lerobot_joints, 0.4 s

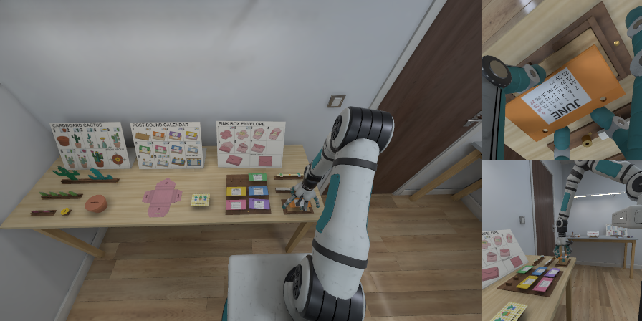R joints 19 47 113 1 20 -20, 495 -147 49, 0 1 -100, 100 0 0, 61, tips 0 -38 147, 90 -29 145, 23 31 146, -23 32 146, -90 -29 145. Torso joints 797. Base. Camera 21 184 936, 66 -2 -75, -3 -100 0
{"j1.pos": 19.0, "j2.pos": 47.5, "j3.pos": 113.0, "j4.pos": 1.1, "j5.pos": 19.7, "j6.pos": -20.1, "grip.pos": 39, "thumb_x.pos": 0.0, "thumb_y.pos": -38.0, "thumb_z.pos": 146.6, "index_x.pos": 89.6, "index_y.pos": -29.0, "index_z.pos": 145.2, "middle_x.pos": 23.4, "middle_y.pos": 31.4, "middle_z.pos": 145.9, "ring_x.pos": -22.6, "ring_y.pos": 31.7, "ring_z.pos": 146.1, "little_x.pos": -89.6, "little_y.pos": -29.0, "little_z.pos": 145.2, "t1.pos": 797.1, "forward.pos": 0.0, "left.pos": 0.0, "turn_left.pos": 0.0}

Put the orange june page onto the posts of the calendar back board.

{"j1.pos": 18.7, "j2.pos": 47.6, "j3.pos": 112.9, "j4.pos": 0.8, "j5.pos": 19.7, "j6.pos": -19.5, "grip.pos": 29, "thumb_x.pos": 0.0, "thumb_y.pos": -30.0, "thumb_z.pos": 144.3, "index_x.pos": 89.3, "index_y.pos": -28.8, "index_z.pos": 145.3, "middle_x.pos": 21.8, "middle_y.pos": 25.1, "middle_z.pos": 144.1, "ring_x.pos": -20.4, "ring_y.pos": 25.5, "ring_z.pos": 144.4, "little_x.pos": -89.3, "little_y.pos": -28.8, "little_z.pos": 145.3, "t1.pos": 797.1, "forward.pos": -0.2, "left.pos": 0.2, "turn_left.pos": 0.0}
